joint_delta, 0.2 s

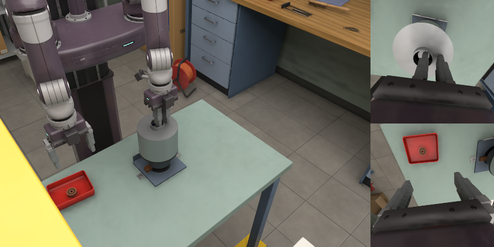R joints 13 23 41 104 1 12 -13, 360 -258 211, -1 1 -100, 1 100 1, 94. L joints -26 28 42 90 0 21 26, 389 30 206, 0 0 -100, 0 100 0, 21. Torso joints 885. Base. Camera 1041 -425 886, -57 49 -66, 64 77 2

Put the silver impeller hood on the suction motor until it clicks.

R500499500501500499500500 L502454488529499529499506 B500500500
